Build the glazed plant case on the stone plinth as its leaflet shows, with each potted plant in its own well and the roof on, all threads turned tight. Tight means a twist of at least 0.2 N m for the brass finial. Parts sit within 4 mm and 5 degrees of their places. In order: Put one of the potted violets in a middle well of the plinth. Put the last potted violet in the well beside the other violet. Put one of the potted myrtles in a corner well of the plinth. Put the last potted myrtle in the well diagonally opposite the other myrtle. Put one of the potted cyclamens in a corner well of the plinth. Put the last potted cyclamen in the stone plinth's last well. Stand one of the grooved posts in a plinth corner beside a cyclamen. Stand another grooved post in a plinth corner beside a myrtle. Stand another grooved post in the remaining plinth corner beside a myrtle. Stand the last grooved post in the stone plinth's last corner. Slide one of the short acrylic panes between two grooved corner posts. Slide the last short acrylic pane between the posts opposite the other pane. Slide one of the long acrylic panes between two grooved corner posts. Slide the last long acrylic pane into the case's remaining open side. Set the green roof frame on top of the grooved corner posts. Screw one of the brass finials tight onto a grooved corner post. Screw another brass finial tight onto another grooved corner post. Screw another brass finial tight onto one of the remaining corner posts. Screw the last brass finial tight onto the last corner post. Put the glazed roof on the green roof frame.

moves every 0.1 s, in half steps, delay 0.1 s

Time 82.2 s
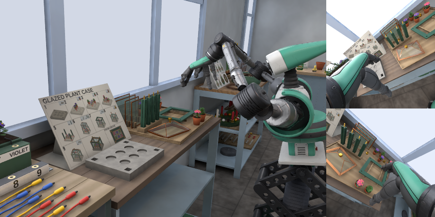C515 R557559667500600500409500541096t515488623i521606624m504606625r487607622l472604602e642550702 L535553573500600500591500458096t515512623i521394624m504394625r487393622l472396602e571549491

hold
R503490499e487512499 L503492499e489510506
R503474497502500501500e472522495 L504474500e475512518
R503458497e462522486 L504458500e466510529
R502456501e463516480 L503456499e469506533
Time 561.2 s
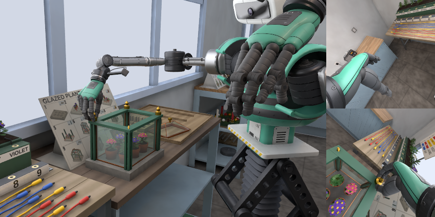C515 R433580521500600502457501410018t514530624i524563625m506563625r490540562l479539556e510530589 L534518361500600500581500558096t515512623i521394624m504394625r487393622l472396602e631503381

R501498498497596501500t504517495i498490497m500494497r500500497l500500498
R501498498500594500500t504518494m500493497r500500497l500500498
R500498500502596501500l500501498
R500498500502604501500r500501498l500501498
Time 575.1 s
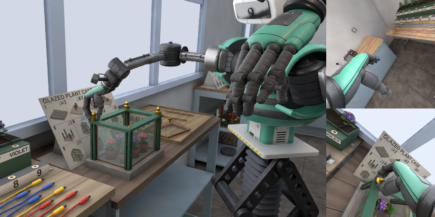C515 R434580521500600501412499548015t512532624i526560625m506563625r490543556l478542551e504522581 L534518361500600500581500558096t515512623i521394624m504394625r487393622l472396602e631503381

hold
hold
R501498503500508500500
R501498503500516500500
R502500501500520500500
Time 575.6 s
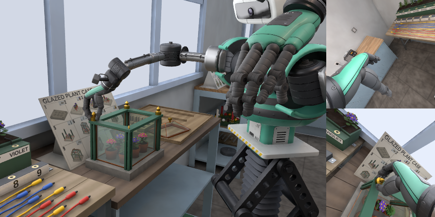C515 R434580521500600501412499547015t514532624i524561625m505563625r490543556l478542551e504522581 L534518361500600500581500558096t515512623i521394624m504394625r487393622l472396602e631503381

R502500501500520500500
R501498503500518500500
R502500501500496500500
hold
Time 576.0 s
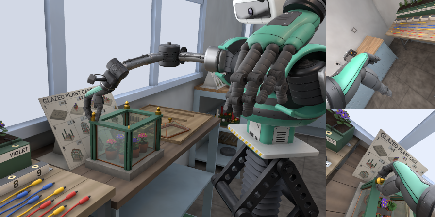C515 R433580521499600501418499557015t514532624i524560625m505564625r490543556l478542551e503522578 L534518361500600500581500558096t515512623i521394624m504394625r487393622l472396602e631503381

R501498503
hold
hold
Rt507521492i497490496m500489495
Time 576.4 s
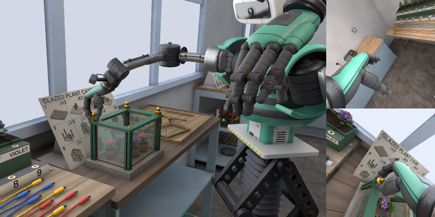C515 R434580521499600501415499553015t515532624i524561625m505564625r490543556l478542551e503523579 L534518361500600500581500558096t515512623i521394624m504394625r487393622l472396602e631503381

R501494503t502505499i499498499m500497499
Rt500499500i500501500m500501500
Rt501499500i500501500m500501500
Rt501499500i500501500m500502500
Rt500499500i500502500m500502500
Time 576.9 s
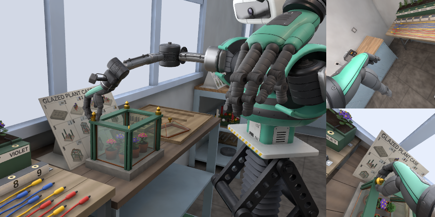C515 R433579521499600501416499554020t514529624i525563625m505565625r490543556l478542551e503522579 L534518361500600500581500558096t515512623i521394624m504394625r487393622l472396602e631503381

Rt500493500i500506500m500507500r500499502l500499501
Rt500492500i499508500m501505500r500498506l501497503
Rt500495500i499506500r500499505l500499504
Ri499502500r500499503l500499503
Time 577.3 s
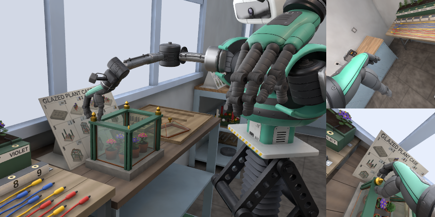C515 R434579521499600501416499554034t515522624i524571625m506571625r490541560l478540553e503522579 L534518361500600500581500558096t515512623i521394624m504394625r487393622l472396602e631503381

R501490498r500500502l500501504
R501470498r500500502
R502444501r500500502
R502428505r500500502l500500501
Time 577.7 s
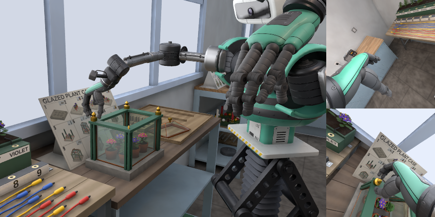C515 R434575521499600501416499554035t514522624i523572625m506571625r490541563l478540557e503522579 L534518361500600500581500558096t515512623i521394624m504394625r487393622l472396602e631503381

R504430517500498500500r500500502e510472517
R510448534500494500500r500500502l500499501e517474531
R517472557500492500500r500500502
R524492582500488500500
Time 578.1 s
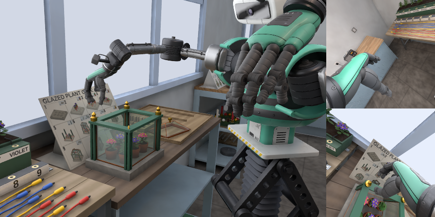C515 R435563525499600501414499552035t514522624i523572625m506571625r490541565l478540558e505517582 L534518361500600500581500558096t515512623i521394624m504394625r487393622l472396602e631504381

R529506601501486498500l501500501
R534510612501486498500
R534510612500484500500
R534510612500484500500
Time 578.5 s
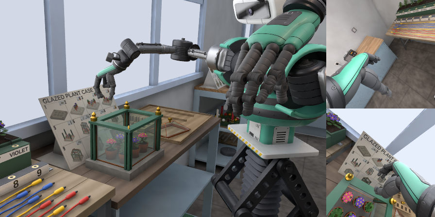C515 R441564545499600501410499544035t514522624i523572625m506571625r490541566l479540559e517518599 L534518361500600500581500558096t515512623i521394624m504394625r487393622l472396602e631503381

R534510612500484500500
R534510612501484498500
R534512612501484498500
R534514612498486499500
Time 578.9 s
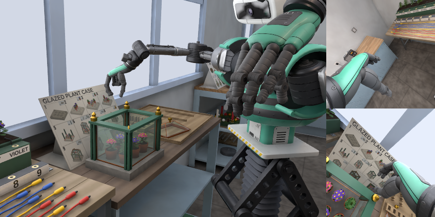C515 R447566568499600501406499533035t514522624i523572625m506571625r490541566l479540560e536522613 L534518361500600500581500558096t515512623i521394624m504394625r487393622l472396602e631503381

R533514613498486499500
R536516612500484500500
R533516607500484500500
R530516599500486500500e570512510 Le498500499
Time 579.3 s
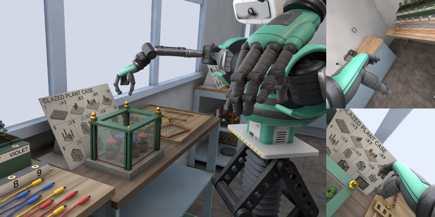C515 R454569590499600501403499522035t514522624i523572625m506571625r490541566l479540560e555523619 L534518361500600500581500558096t515512623i521394624m504394625r487393622l472396602e631503381

R524512584500490500500e552514504
R518508562500492500500
R511506537
R505502515500498500500
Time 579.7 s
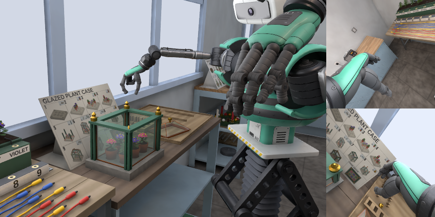C515 R459571606499600500401499516035t514522624i523572625m506571625r490541566l479540560e567525621 L534518361500600500581500558096t515512623i521394624m504394625r487393622l472396602e631504381

hold
hold
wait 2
B496495500
B490486500
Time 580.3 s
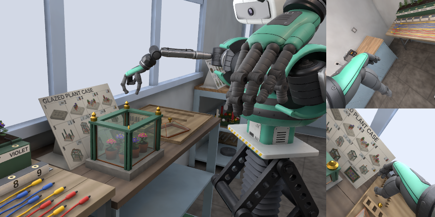C515 R459571607499600500401499515035t514522624i523572625m506571625r490541566l479540560e568525621 L534518361500600500581500558096t515512623i521394624m504394625r487393622l472396602e631504381

B484477500
B482474500
B482475500
B487481500
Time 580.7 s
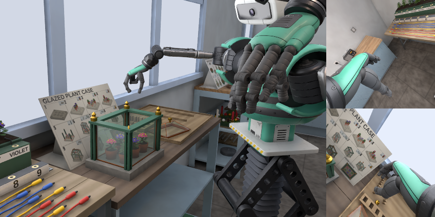C515 R463571614499600501401499515035t514522624i523572625m506571625r490541566l479540560e571525629 L537518369500600500581500558096t515512623i521394624m504394625r487393622l472396602e635504390

B494490500
hold
hold
hold
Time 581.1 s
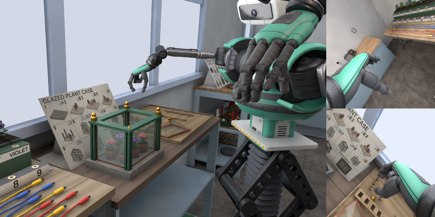C515 R466572621499600500401499515035t514522624i523572625m506571625r490541566l479540560e574525635 L540518376500600499581500558096t515512623i521394624m504394625r487393622l472396602e637504395

hold
hold
hold
hold
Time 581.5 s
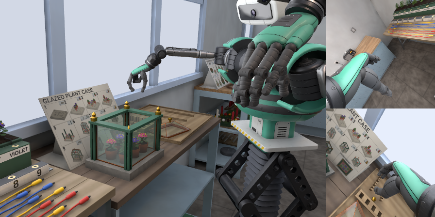C515 R465571620499600500401499515035t514522624i523572625m506571625r490541566l479540560e574525635 L540518375500600500581500558096t515512623i521394624m504394625r487393622l472396602e637504395

hold
hold
hold
R501504503 L501502503
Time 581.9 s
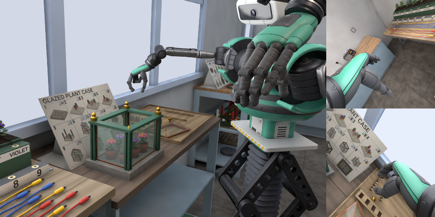C515 R465571620499600500401499515035t514522624i523572625m506571625r490541566l479540560e574525635 L540518375500600500581500558096t515512623i521394624m504394625r487393622l472396602e637504395

R501518503e500492500 L501516503e499516502
R499536502e498496499 L498534499e497534501
R501554498501500498500e497504497 L496554498e498546504
R496550498e497510497 L496556498e500546506
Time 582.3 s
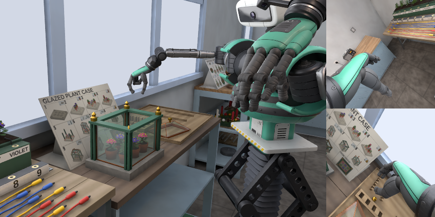C515 R466576621499600500401499515035t514522624i523572625m506571625r490541566l479540560e574524635 L540522375500600500581500558096t515512623i521394624m504394625r487393622l472396602e637506395

R498548499e497516497 L500550500e500546506
R500544500e498518495 L502544501e498544506
R502538501e498516495 L502538501e498544506
R502536501e499514493 L502536501e496544505
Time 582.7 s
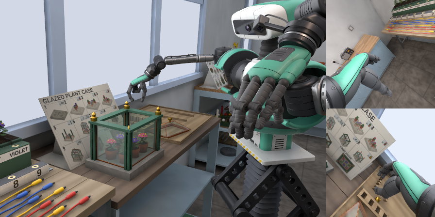C515 R465586620499600500401499515035t514522624i523572625m506571625r490541566l479540560e573527634 L539532375500600500581500558096t515512623i521394624m504394625r487393622l472396602e638516397

R500522500e499508491 L503524499e495542502
Re500496494 L503510499
hold
hold
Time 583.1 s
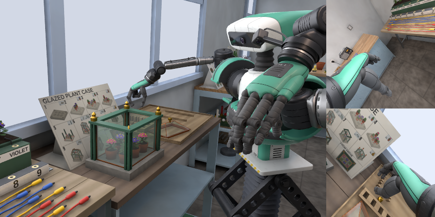C515 R465591620499600500401499515035t514522624i523572625m506571625r490541566l479540560e573529632 L540538375500600500581500558096t515512623i521394624m504394625r487393622l472396602e637524397

R502502501500500500500
hold
hold
R501506503500496500500
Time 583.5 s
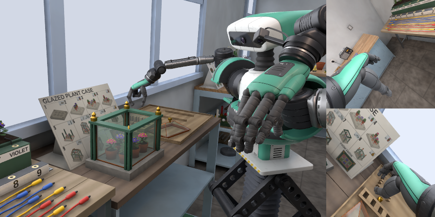C515 R465591620499600500401499515035t514522624i523572625m506571625r490541566l479540560e573528632 L540537375500600500581500558096t515512623i521394624m504394625r487393622l472396602e637523397

R503510508500488500500
R506516518500480500500
R506520526500472500500
R508526532500466500500
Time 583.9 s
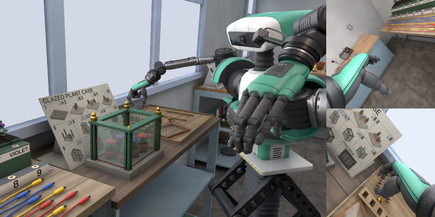C515 R466592622499600500400499508035t514522624i523572625m506571625r490541566l479540560e574528632 L540538375500600500581500558096t515512623i521394624m504394625r487393622l472396602e637523397

R508528534500462500500
R510530534500460500500
R510532534500458500500
R510532534500458500500
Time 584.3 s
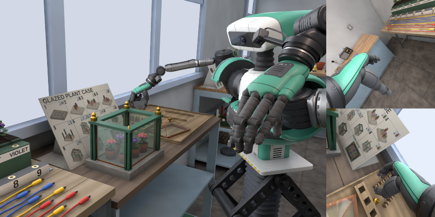C515 R468598628499600500401499483035t514522624i523572625m506571625r490541566l479540560e574531633 L540538375500600500581500558096t515512623i521394624m504394625r487393622l472396602e637523397

R510532534500460500500
R510530534503460499500
R510530534503460499500
R510530534500458500500
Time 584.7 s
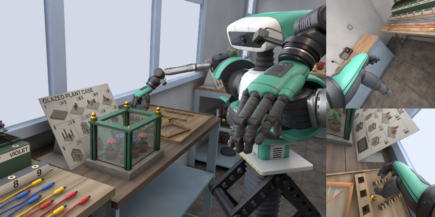C515 R470604635500600500410500457035t514522624i523572625m506571625r490541566l479540560e571536633 L540538375500600500581500558096t515512623i521394624m504394625r487393622l472396602e637523397

R510532534500458500500
R510532534500460500500
R510530534501460498500
R508528532501462498500
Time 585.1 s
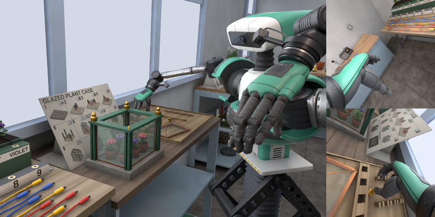C515 R471610642500600500426499433035t514522624i523572625m506571625r490541566l479540560e563541633 L540538375500600500581500558096t515512623i521394624m504394625r487393622l472396602e637523397

R508524527503468499500
R507518520502476501500
R505512515500484500500
R501506507500490500500
